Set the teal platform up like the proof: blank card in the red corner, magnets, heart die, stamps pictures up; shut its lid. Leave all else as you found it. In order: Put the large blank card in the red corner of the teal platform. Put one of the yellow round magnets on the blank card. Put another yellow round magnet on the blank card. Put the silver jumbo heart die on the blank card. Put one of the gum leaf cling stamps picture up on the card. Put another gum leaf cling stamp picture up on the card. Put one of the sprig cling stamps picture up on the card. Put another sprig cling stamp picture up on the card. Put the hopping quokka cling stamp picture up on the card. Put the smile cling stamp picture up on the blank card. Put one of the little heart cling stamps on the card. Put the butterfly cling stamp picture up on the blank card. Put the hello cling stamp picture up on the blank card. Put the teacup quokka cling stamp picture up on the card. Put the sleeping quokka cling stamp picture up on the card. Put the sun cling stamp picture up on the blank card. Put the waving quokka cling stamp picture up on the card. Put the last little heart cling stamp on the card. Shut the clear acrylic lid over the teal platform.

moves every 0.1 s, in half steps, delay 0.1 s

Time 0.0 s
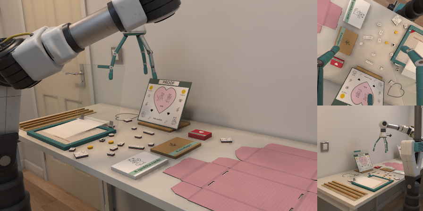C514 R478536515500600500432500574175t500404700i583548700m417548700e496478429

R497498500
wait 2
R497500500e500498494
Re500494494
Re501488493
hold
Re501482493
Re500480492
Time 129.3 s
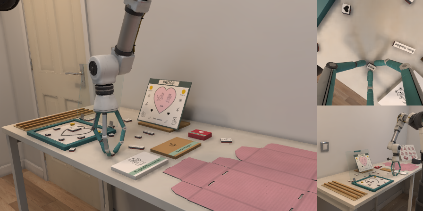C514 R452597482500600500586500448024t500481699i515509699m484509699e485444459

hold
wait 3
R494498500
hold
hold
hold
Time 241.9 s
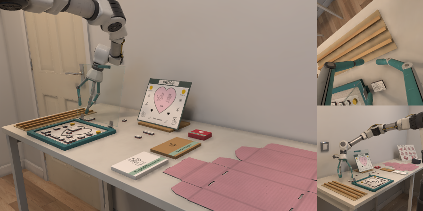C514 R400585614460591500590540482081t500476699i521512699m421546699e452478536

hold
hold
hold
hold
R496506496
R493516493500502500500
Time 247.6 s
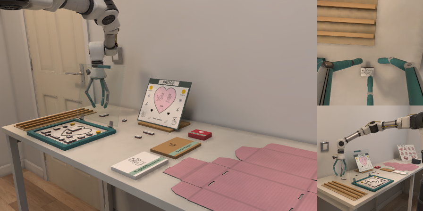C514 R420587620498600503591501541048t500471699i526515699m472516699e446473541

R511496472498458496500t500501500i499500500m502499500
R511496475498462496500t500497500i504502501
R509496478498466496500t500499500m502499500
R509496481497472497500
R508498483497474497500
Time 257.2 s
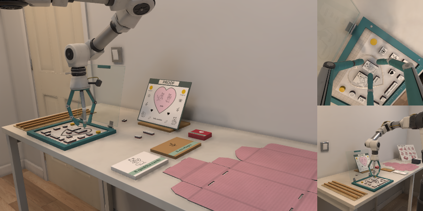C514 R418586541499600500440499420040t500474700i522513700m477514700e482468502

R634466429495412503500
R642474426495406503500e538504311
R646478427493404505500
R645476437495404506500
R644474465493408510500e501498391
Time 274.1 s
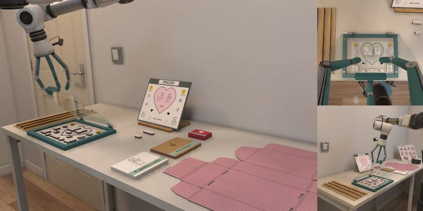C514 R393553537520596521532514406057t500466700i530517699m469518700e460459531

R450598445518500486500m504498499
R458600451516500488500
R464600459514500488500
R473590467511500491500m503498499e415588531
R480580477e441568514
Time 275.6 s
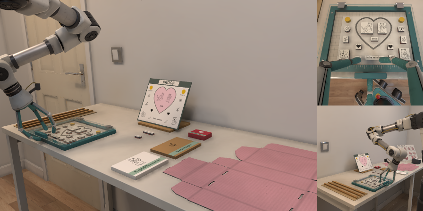C514 R382592524531589534534523409056t500466700i530517699m470517700e424490548

R485504484
R491500489m499501500
Rm498501501
hold
Rm499501500
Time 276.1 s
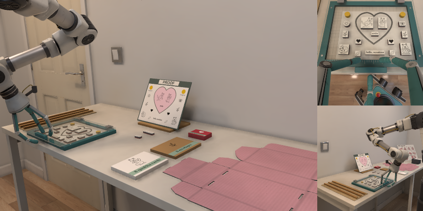C514 R380593522530589533534523409055t500466700i530517699m471517700e422492548

hold
R497492497t500495500i505503500m495503500
R498478496t500489500i509506500m490505500e502484504
R500456500499500501500t500485500i513508500m487507500
R504434504495500506500t500484500i515508500m485508500
R515410516486502512500t500484500i515508500m485509500
R528386528477502520500t500484500i515509500m485509500
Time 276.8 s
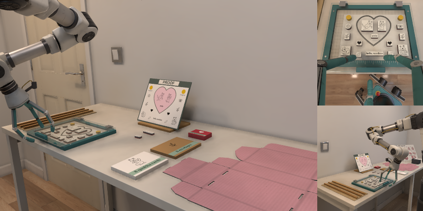C514 R380586523529590532534522408094t500446700i546526700m454526700e427484548

R540366542470500524500t500484500i515509500m485509500e701354417
R545354546465500530500t500486500i513508500m487507500e720362372
R542356546466500532500
R536366543469500531500
R529390537476500527500
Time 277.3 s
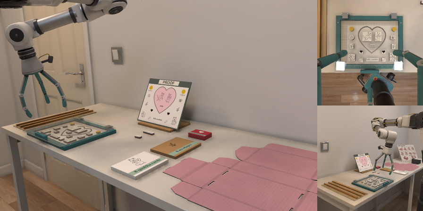C514 R387559530512599511530507405139t500424700i566538700m434538700e466460525

R521418527480500519500
R512448516488500511500
R503474508493500505500
hold
R499496499
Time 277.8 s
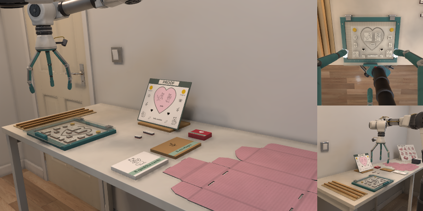C514 R391546534500600500530500405139t500424700i566538700m434538700e475458514

hold
hold
hold
hold
hold
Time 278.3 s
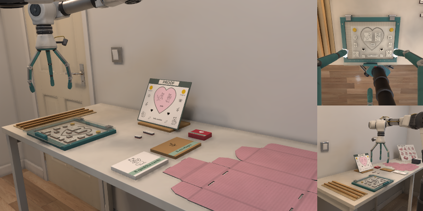C514 R391546534500600500530500405139t500424700i566538700m434538700e475458514

hold
hold
hold
hold
hold
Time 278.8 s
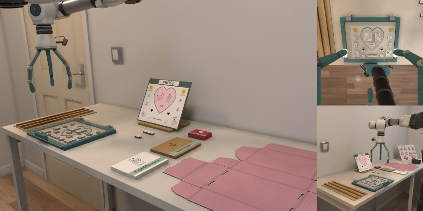C514 R391546534500600500530500405139t500424700i566538700m434538700e475458514

done
